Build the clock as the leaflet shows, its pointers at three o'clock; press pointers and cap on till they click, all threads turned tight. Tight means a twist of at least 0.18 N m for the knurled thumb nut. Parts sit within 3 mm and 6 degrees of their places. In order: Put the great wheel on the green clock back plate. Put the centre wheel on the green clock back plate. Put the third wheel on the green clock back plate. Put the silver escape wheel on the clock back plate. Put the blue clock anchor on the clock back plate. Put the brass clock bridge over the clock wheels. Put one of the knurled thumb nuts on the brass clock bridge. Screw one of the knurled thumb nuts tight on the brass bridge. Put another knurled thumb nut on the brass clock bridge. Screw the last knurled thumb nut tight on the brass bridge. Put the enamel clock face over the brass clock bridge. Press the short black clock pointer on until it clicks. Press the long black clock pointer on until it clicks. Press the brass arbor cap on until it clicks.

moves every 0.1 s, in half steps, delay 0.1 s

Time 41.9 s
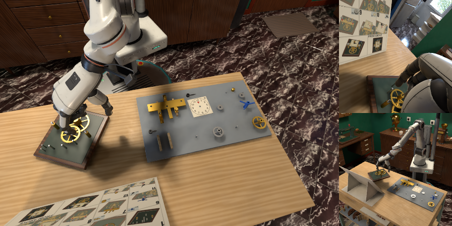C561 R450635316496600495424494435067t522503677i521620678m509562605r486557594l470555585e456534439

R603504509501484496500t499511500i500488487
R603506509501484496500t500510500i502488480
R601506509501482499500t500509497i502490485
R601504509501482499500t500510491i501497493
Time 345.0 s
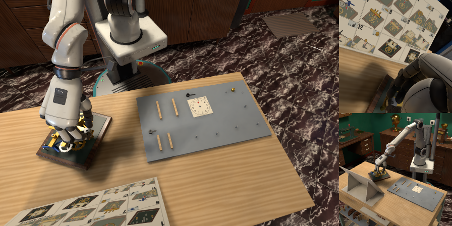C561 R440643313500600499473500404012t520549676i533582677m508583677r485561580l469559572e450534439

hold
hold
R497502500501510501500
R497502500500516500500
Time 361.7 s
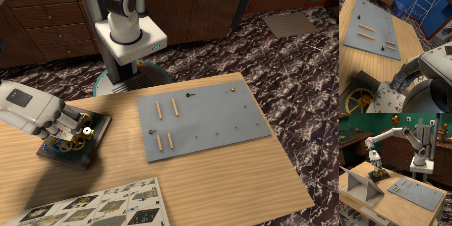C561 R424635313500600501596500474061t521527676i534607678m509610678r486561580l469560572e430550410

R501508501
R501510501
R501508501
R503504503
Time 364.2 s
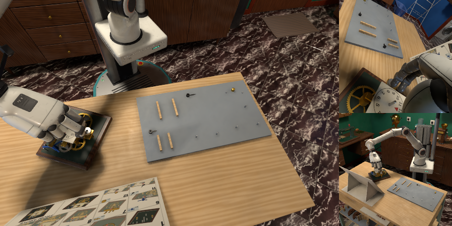C561 R424640313500600501596500474077t521517676i534615678m509616678r487557592l469556583e429551409

Rl501499502
Rl501500501
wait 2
R500486503
R500474503
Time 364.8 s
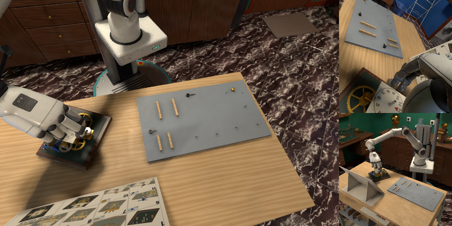C561 R424639313501600501596500474078t521516676i534616678m509616678r486557594l470555585e429550409

R500470503
R503474503
R503484503
hold
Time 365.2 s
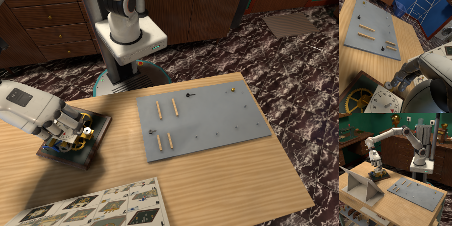C561 R424634314500600500596500474078t521516676i534616678m509616678r486557594l470555585e430549410

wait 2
Rt500497501i499505501m499493498
Rt500487502i495516502m498474485
Rt501480501i493523500m498456461
Rt501479499i492520498m501458445
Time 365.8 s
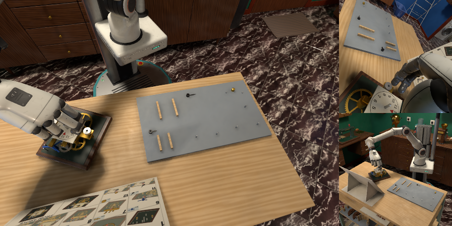C561 R424634314500600501596500474084t521507678i530629680m508595666r486557594l470555585e430550410

Rt500482497i497516497m499478451
Rm501491471
Ri496504498m501498488
hold
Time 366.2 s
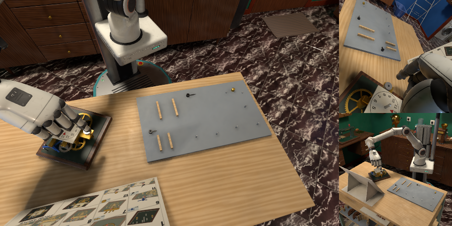C561 R424634314500600501596500474098t521485675i525646677m508562607r486557594l470555585e430550410

Rt500499500
hold
R501496501t500510501i499496500
R504490501t500516501i499491500
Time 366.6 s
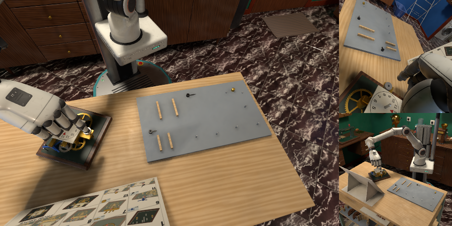C561 R424634313500600501596500474093t522488676i522642678m509561606r486557594l470555585e430550410

R509484503t500514501i500492500
R514482503t500512500i500493499
R521484504t500513500i500491499
R528484502500502500500t500512500i500490500
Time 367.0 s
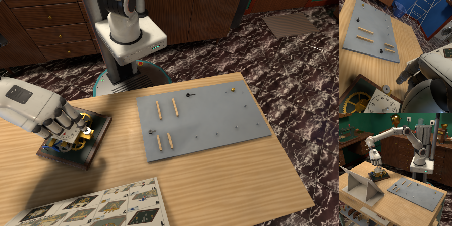C561 R428630314500600501596500473063t522509677i521627678m509561606r486557594l470555585e431548411

R535486504t500512500i500489500
R540488505499502499500t500510498i500488500
R542490505t500509494i500489496
R544492504499502499500t500508488i500488487
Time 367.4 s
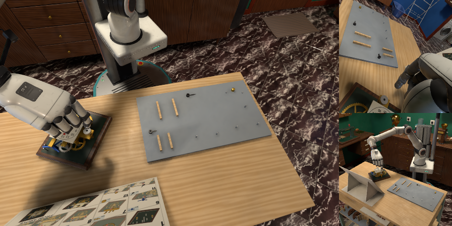C561 R435628314501600500596499472044t522522674i521613677m509561606r486557594l470555585e435546414

R545494502500502497500t501508484i502488479
R544494504500502497500t500503492i502490484
R544498504499502499500t501505491i502491493
R544498504497502497500t502510494i502490499
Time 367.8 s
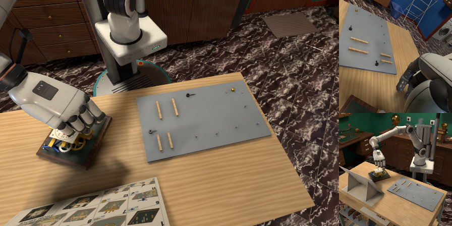C561 R445628314502600500595498470028t523530660i524598657m509561606r486557594l470555585e438544416

R545500505497502497500t502511495i501495500
R547500504t501508499i500495500
R544500504499502499500t500505500i500496500
R544504504500504497500t500501500
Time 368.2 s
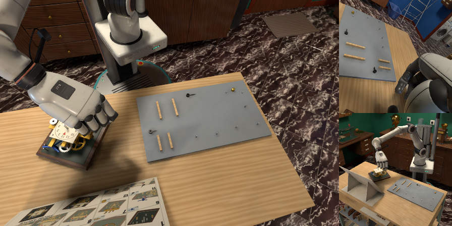C561 R456628315503600499595497469012t524542655i525589657m509561606r486557594l470555585e442542419

R544506504t500501500
R544506504497502497500t500502500
R544506504497502497500t500500499i500498499m500501499
R544508504t500501500i500499500m500501500
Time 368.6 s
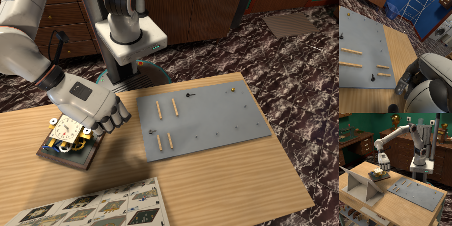C561 R464630315504600499594496467011t524543655i525589657m509561605r486557594l470555585e445541420

R541510504499502499500t500501500i500499500
R542512505t500504499i500497499m500500498r500500498l500500498
R542512505499502499500t500502500i500499500m500500501r500499500l500500499
R541514504497502497500m500500501l500500501
